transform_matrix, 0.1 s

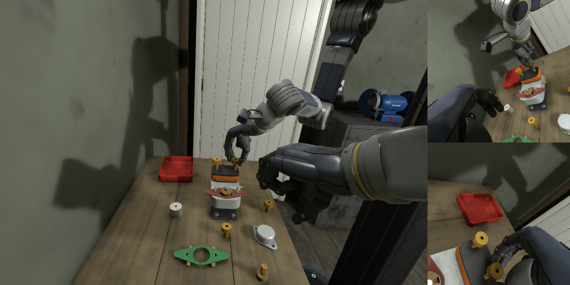R 426 -43 138, 1 0 -100, 58 -81 1, 22, tips 15 29 124, 24 65 125, 6 66 125, -10 40 66, -22 39 59. L 398 247 221, 16 -27 -95, -47 82 -31, 55, tips 15 -12 124, 24 -82 125, 6 -82 126, -10 -40 66, -21 -39 60. Base. Camera 534 518 430, -6 -92 -39, -100 4 6
right matrix: 0.812 0.584 0.013 0.426 0.584 -0.812 0.000 -0.043 0.011 0.008 -1.000 0.138; gripper: 0.022; thumb: 0.015 0.029 0.124; index: 0.024 0.065 0.125; middle: 0.006 0.066 0.125; ring: -0.010 0.040 0.066; little: -0.022 0.039 0.059
left matrix: -0.867 -0.474 0.157 0.398 -0.499 0.823 -0.272 0.247 0.000 -0.314 -0.950 0.221; gripper: 0.055; thumb: 0.015 -0.012 0.124; index: 0.024 -0.082 0.125; middle: 0.006 -0.082 0.126; ring: -0.010 -0.040 0.066; little: -0.021 -0.039 0.060
base: 0.000 0.000 0.000

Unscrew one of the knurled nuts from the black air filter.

right matrix: 0.878 0.478 0.002 0.426 0.478 -0.878 0.001 -0.044 0.002 0.000 -1.000 0.137; gripper: 0.016; thumb: 0.015 0.030 0.125; index: 0.024 0.061 0.125; middle: 0.006 0.062 0.125; little: -0.021 0.039 0.059
left matrix: -0.867 -0.473 0.157 0.397 -0.499 0.823 -0.272 0.246 0.000 -0.314 -0.950 0.222; ring: -0.010 -0.041 0.066
